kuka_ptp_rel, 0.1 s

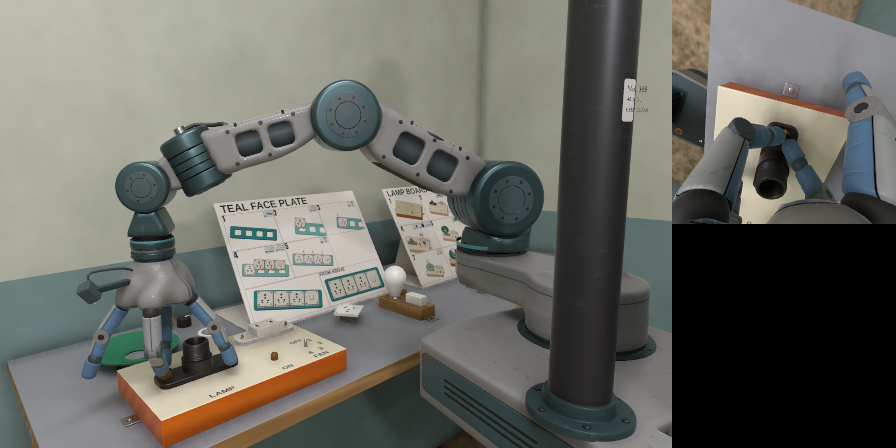R joints 0 -73 55 60 1 65 87, 372 490 72, 1 0 -100, 97 -24 1, 2, tips 0 -11 154, 99 0 155, 0 10 154, -97 0 156. Torso joints 589. Base. Camera -325 525 374, 90 -41 -15, -42 -91 -2

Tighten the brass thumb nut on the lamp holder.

GRIP(0.0)
SET_thumb({thumb_x 0.0, thumb_y -3.7, thumb_z 1.7})
SET_index({index_x 5.1, index_y 0.0, index_z -2.5})
SET_middle({middle_x 0.0, middle_y 4.7, middle_z 4.2})
SET_ring({ring_x -4.4, ring_y 0.0, ring_z -2.0})
